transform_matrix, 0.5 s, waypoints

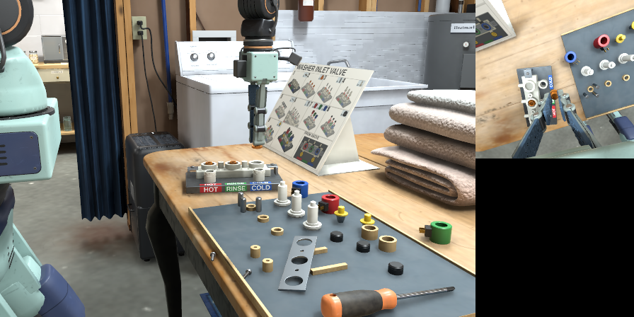R 507 218 897, -1 0 -100, -2 -100 0, 16. Camera 160 -765 1112, 28 93 -25, 96 -29 0
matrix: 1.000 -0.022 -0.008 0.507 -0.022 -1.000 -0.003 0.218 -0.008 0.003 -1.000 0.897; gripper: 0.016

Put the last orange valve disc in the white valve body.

matrix: 1.000 -0.021 0.001 0.532 -0.021 -1.000 -0.001 0.293 0.001 0.001 -1.000 0.859; gripper: 0.014
